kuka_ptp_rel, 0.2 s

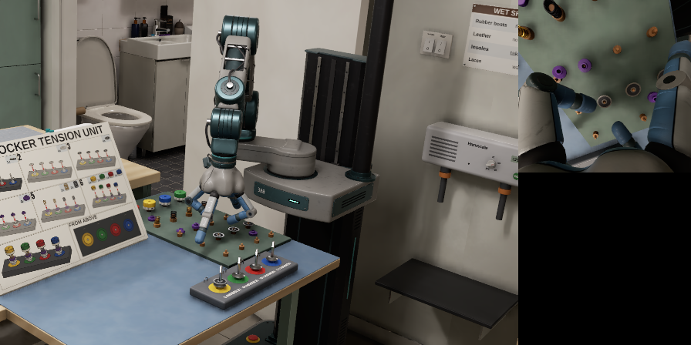R joints 62 -95 24 111 0 46 -75, 443 51 43, -1 -1 -100, -30 95 0, 38, tips 0 -28 128, 124 0 138, 0 29 127, -124 0 138. Torso joints 586. Base. Camera 1753 1059 722, -78 -54 -31, -59 80 9

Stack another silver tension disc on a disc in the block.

PTP_REL {A1 -0.05, A2 0.06, A3 0.85, A4 0.20, A5 -0.01, A6 -1.03, A7 0.00}
GRIP(38.3)
